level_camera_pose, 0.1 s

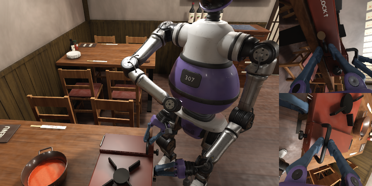R 40 655 591, -52 81 -27, -85 -52 9, 10. L 85 755 496, -99 14 1, -14 -99 0, 17. Camera 782, 0 55 84, 100 0 0
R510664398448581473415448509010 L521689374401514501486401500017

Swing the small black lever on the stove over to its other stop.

R510665398448581473415449509000 L520689374401514501486401500017
